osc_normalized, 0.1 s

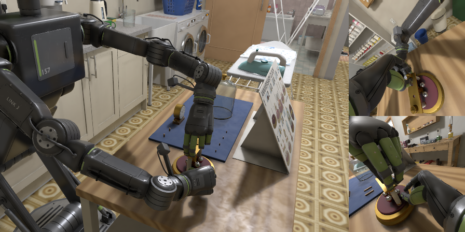R 636 -9 44, -26 80 -54, 88 43 21, 0, tips 18 37 124, 16 57 126, 6 44 75, -10 40 66, -21 39 59. L 602 -12 116, 1 1 -100, -19 98 1, 17, tips 15 -32 124, 23 -65 125, 6 -64 125, -10 -40 66, -21 -39 59. Base. Camera 814 -677 596, -34 81 -47, 91 41 6

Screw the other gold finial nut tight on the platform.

[0.000, 0.000, 0.000, 0.000, 0.000, 0.000, 0.80, 0.000, 0.000, 0.000, 0.000, 0.000, 0.000, 0.000, 0.000, 0.000, 0.000, 0.000, 0.000, 0.000, 0.000, 0.000, -0.004, 0.000, 0.000, -0.003, -0.006, 0.242, 0.93, -0.002, 0.027, 0.005, 0.000, 0.000, 0.000, 0.000, -0.007, 0.007, 0.000, 0.000, 0.007, -0.001, 0.003, 0.007, 0.000, 0.000, 0.000]
